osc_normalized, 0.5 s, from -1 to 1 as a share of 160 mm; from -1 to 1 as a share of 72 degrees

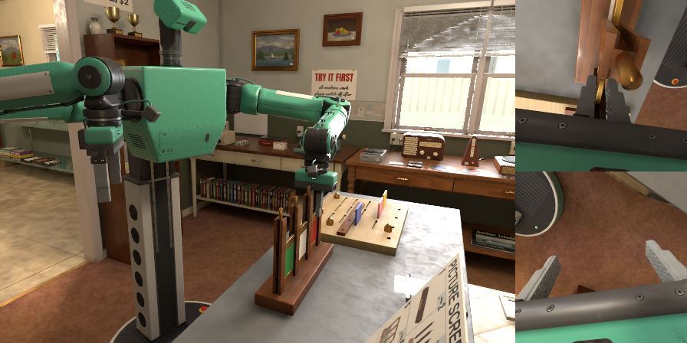R 437 -412 320, 0 0 -100, 82 -58 0, 110. L 564 121 155, 0 0 -100, -96 -28 0, 14. Base. Camera 1106 -704 527, -66 71 -25, 73 68 1

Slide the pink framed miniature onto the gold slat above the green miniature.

[0.000, 0.000, 0.000, 0.000, 0.000, 0.000, -1.00, -0.005, 0.012, 0.497, 0.000, 0.000, 0.000, 0.75, 0.000, 0.000, 0.000]
